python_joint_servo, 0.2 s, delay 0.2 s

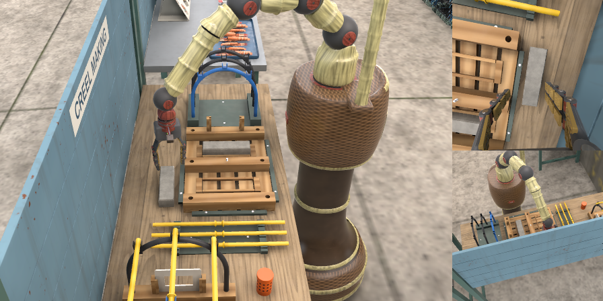R joints -19 46 30 66 0 37 97, 673 226 129, 0 0 -100, 98 22 0, 82. Torso joints 374. Base. Camera 532 1703 1324, -4 -79 -61, -100 4 1
arm.servo_j([-0.338, 0.810, 0.519, 1.154, -0.003, 0.654, 1.693])
arm.gripper.move(0.082)
torso.move(0.374)
base.move(0.000, 0.000, 0.000)

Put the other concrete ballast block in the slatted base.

arm.servo_j([-0.351, 0.896, 0.489, 1.071, -0.001, 0.675, 1.890])
